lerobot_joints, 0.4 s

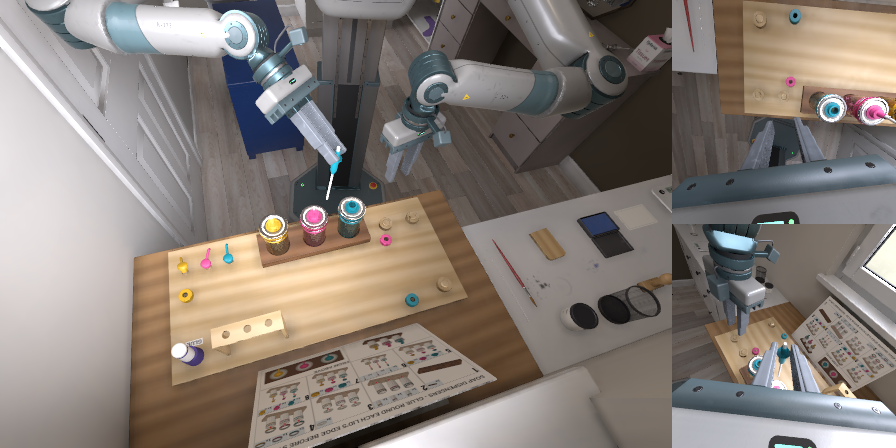R joints 66 55 -79 138 45 -49 25, 532 -80 1191, 47 64 -61, 87 -47 18, 23. L joints 67 29 -81 119 71 -98 -64, 479 84 1069, -1 0 -100, 47 -88 -1, 37. Torso joints 928. Base. Camera 961 -114 1656, -49 6 -87, 2 100 5
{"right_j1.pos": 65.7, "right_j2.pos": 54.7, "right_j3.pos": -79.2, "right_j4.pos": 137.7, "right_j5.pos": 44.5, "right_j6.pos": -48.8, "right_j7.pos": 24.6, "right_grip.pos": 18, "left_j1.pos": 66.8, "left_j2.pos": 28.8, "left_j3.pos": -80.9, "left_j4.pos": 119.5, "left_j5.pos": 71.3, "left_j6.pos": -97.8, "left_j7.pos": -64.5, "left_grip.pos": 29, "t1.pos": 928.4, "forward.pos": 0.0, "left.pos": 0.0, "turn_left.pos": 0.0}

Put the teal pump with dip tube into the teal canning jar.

{"right_j1.pos": 55.7, "right_j2.pos": 47.8, "right_j3.pos": -76.1, "right_j4.pos": 136.1, "right_j5.pos": 34.5, "right_j6.pos": -50.3, "right_j7.pos": 38.4, "right_grip.pos": 11, "left_j1.pos": 66.8, "left_j2.pos": 28.8, "left_j3.pos": -80.9, "left_j4.pos": 119.5, "left_j5.pos": 71.2, "left_j6.pos": -97.9, "left_j7.pos": -64.4, "left_grip.pos": 29, "t1.pos": 928.5, "forward.pos": 0.0, "left.pos": 0.0, "turn_left.pos": 0.0}
